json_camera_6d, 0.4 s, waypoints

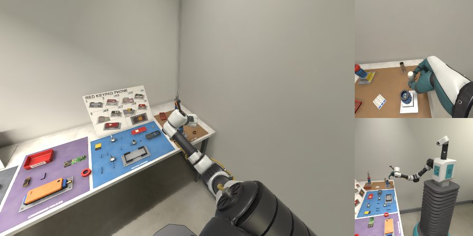R 70 18 794, -16 22 96, 98 -12 19, 5, tips 15 32 124, 16 60 125, 7 44 65, -10 41 58, -21 40 52. Base. Head -43 35. Camera 638, 2 -80 -59
{"arm": {"position": [0.070, 0.018, 0.794], "rotation": [-0.152, -0.969, 0.197, 0.976, -0.115, 0.187], "gripper": 0.005, "thumb": [0.015, 0.032, 0.124], "index": [0.016, 0.060, 0.125], "middle": [0.007, 0.044, 0.065], "ring": [-0.010, 0.041, 0.058], "little": [-0.021, 0.040, 0.052]}, "base": [0.000, 0.000, 0.000], "head": [-0.758, 0.605]}

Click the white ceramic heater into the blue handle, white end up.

{"arm": {"position": [0.036, 0.026, 0.774], "rotation": [-0.154, -0.969, 0.195, 0.975, -0.117, 0.187], "gripper": 0.000, "thumb": [0.017, 0.045, 0.120], "index": [0.017, 0.048, 0.122], "middle": [0.007, 0.045, 0.063], "ring": [-0.011, 0.042, 0.056], "little": [-0.021, 0.041, 0.051]}, "base": [0.000, 0.000, 0.000], "head": [-0.758, 0.605]}
